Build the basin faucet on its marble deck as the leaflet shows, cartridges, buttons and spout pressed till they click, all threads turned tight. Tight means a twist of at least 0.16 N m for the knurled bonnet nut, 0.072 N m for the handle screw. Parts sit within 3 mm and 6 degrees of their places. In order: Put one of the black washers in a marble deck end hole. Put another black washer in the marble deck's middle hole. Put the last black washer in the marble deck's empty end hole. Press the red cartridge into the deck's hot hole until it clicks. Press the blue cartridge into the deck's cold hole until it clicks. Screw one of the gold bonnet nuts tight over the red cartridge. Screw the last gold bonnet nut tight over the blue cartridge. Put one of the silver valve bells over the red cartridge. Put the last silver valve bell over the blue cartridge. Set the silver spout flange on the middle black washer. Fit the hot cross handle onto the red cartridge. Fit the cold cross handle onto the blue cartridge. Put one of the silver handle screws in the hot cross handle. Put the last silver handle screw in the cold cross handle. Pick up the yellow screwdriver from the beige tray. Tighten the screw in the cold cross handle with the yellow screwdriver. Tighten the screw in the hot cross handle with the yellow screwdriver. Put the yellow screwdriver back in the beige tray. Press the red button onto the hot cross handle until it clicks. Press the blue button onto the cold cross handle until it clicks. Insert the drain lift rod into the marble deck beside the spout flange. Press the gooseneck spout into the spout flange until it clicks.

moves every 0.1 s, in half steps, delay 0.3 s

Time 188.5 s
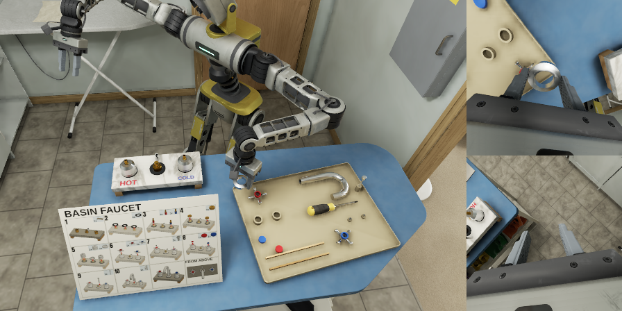C549 R362688499480588457410500543052e385650593 L516731416500600499419501558055e583673442

L403480534e412484467
L403482534499498502500e409478475
L403484534
L403484534
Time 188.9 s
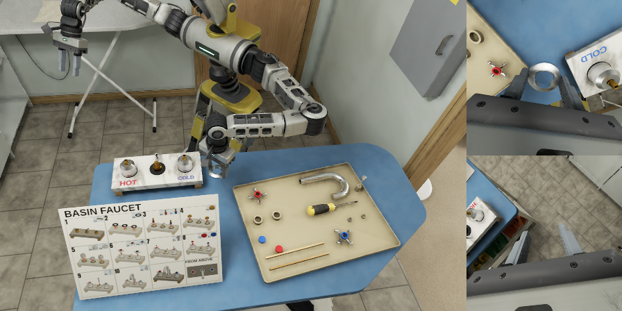C549 R362688499480588457410500543052e385650593 L495727423501600500418501557055e566671432

L403484534500498500500
L403486534
L403486534
L410496532
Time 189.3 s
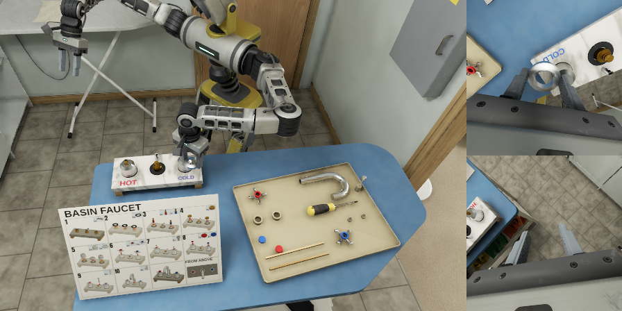C549 R362688499480588457410500543052e385650593 L474723430501600499417501556055e545667427

L419516528499498502500
L441534521
L472540510
L491530501
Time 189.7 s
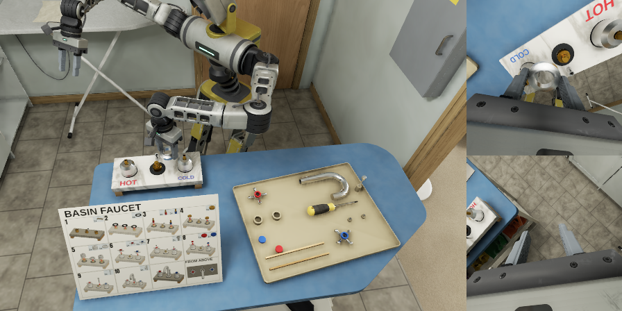C549 R362688499480588457410500543052e385650593 L453721437501600500417501556055e524666428

hold
L500502500
hold
hold
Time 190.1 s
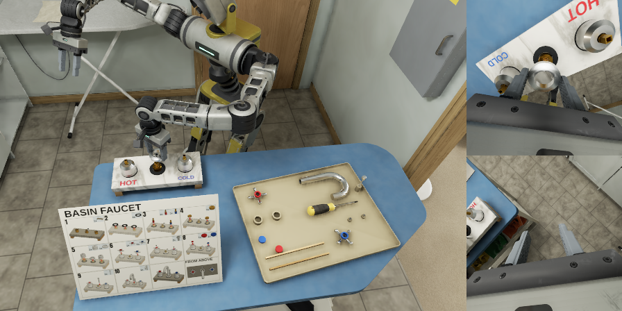C549 R362688499480588457410500543052e385650593 L445728439501600499416501555055e516669430

L497508491
L491518482
L492520487
L495516496499500502500
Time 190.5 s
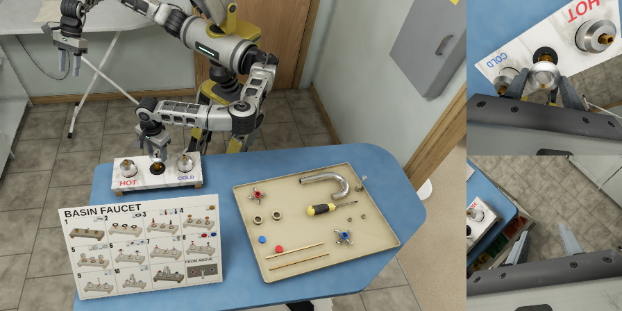C549 R362688499480588457410500543052e385650593 L444729439501600499416501555055e516670430

L498514499
L500516500
L500520500
L500524500
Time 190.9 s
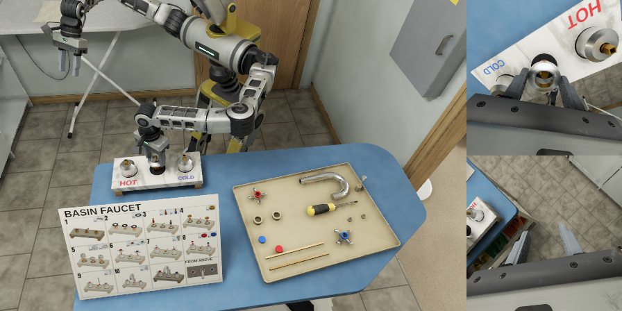C549 R362688499480588457410500543052e385650593 L443733437500600499416500555055e515672430

L500528500
L500528500
L500524500
L500518500
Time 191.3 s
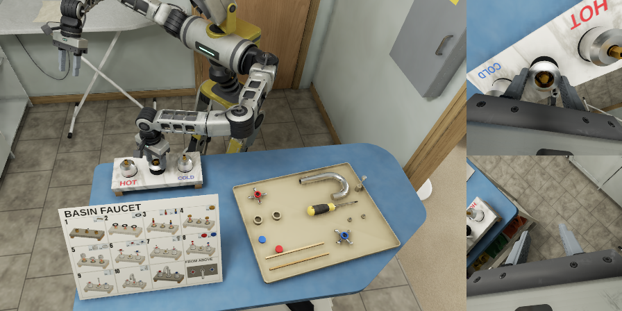C549 R362688499480588457410500543052e385650593 L443738437500600499416500555055e515674430

L500508500
hold
hold
L500500500500500500511
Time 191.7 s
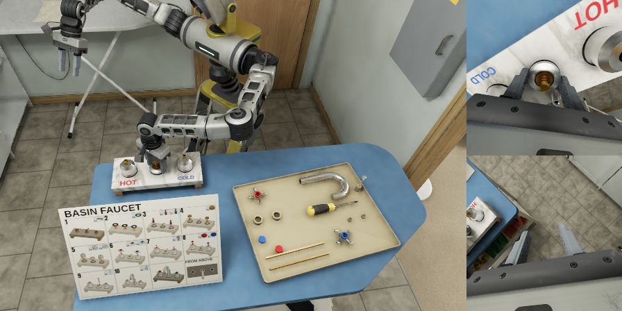C549 R362688499480588457410500543052e385650593 L443742437500600499416500555055e514677430

hold
hold
hold
L500486500
L500462500
